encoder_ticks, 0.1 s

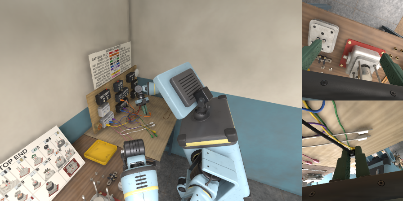R joints 116 50 -94 68 122 -104 -119, 509 -343 99, -44 37 -82, -64 -76 0, 11. L joints 129 75 -73 130 112 -110 60, 340 336 229, 0 0 -100, -1 100 0, 110. Torso joints 412. Base. Camera 194 680 870, 22 -83 -52, -96 -28 4
3371,2616,978,2822,3437,860,696,11,3517,2903,1214,3527,3325,798,2728,110,412,0,0,2048

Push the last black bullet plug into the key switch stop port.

3372,2663,1004,2847,3463,921,842,0,3517,2903,1214,3527,3325,798,2728,110,412,0,0,2048
